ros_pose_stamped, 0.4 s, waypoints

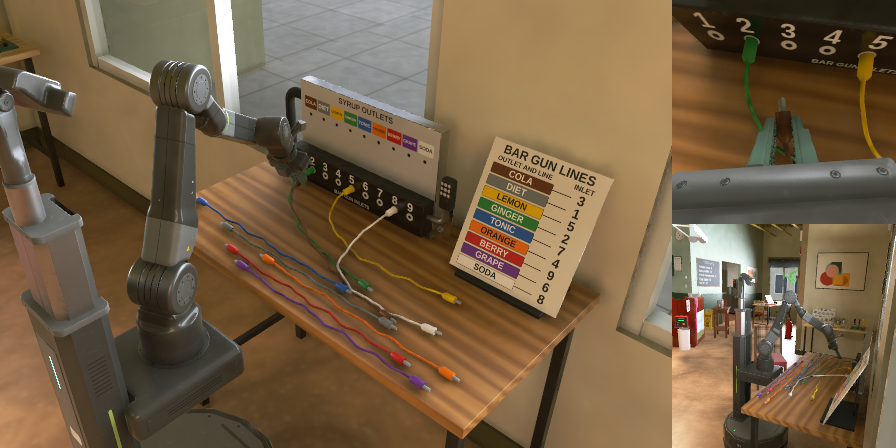R 612 145 95, 48 12 -87, 24 -97 0, 16. Base. Camera -513 -1095 1061, 59 58 -56, 70 -72 0
pose: {position: {x: 0.6117, y: 0.1447, z: 0.0945}, orientation: {x: -0.960, y: -0.116, z: -0.253, w: 0.032}}
gripper: {position: 0.0161}
base: {forward: 0.0000, left: 0.0000, turn_left: 0.000}

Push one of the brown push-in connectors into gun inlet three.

pose: {position: {x: 0.6606, y: 0.1592, z: 0.0759}, orientation: {x: -0.966, y: -0.005, z: -0.258, w: 0.001}}
gripper: {position: 0.0004}
base: {forward: 0.0001, left: 0.0000, turn_left: 0.000}
